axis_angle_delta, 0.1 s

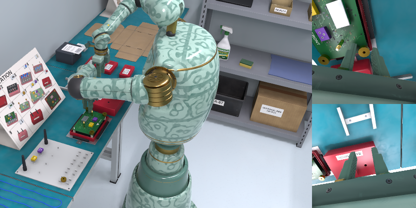R 413 -250 130, 0 -1 -100, -13 -99 1, 32. L 417 -47 47, 0 0 -100, 82 -57 0, 31. Base. Camera -62 1337 1226, 8 -79 -61, -98 -18 10

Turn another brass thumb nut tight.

right position: 0.0 0.0 0.0
left position: 0.0 -0.1 0.0; rotation: 0.01 -0.01 1.00 28.9
base: 0.0 0.0 0.0
